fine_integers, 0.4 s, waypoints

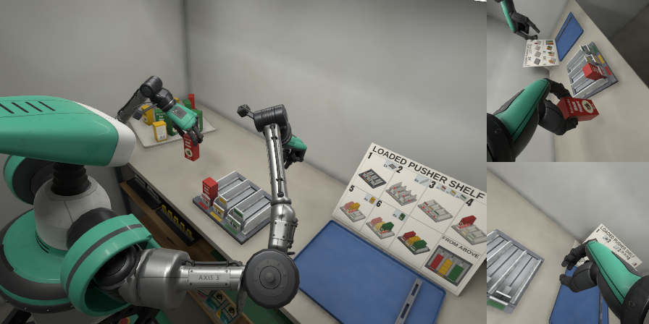R 542 -237 280, -1 1 -100, 100 0 -1, 15, tips 16 32 124, 23 61 126, 7 62 125, -10 40 66, -21 39 60. L 490 129 214, 34 8 -94, -20 98 1, 39, tips 15 -20 124, 23 -73 125, 6 -74 125, -10 -43 56, -22 -42 51. Base. Camera -18 -588 772, 60 53 -60, 70 -72 6
54191,-23698,28029,-22119,-22172,-8,1496,1555,3158,12423,2334,6133,12580,655,6175,12524,-964,3998,6583,-2109,3940,5966,49027,12860,21360,-2756,27690,602,3858,1466,-2006,12427,2312,-7347,12530,565,-7380,12502,-1032,-4275,5608,-2193,-4190,5076,0,0,0

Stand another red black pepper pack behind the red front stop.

54171,-23707,28033,-22115,-22169,-20,1536,1551,3167,12421,2330,6128,12580,657,6169,12526,-968,3989,6575,-2077,3948,5898,41892,80,20642,78,27798,42,2402,1815,-6100,10831,2170,-5092,11847,536,-5363,11797,-1065,-4240,5599,-2122,-4110,5122,13,24,-4
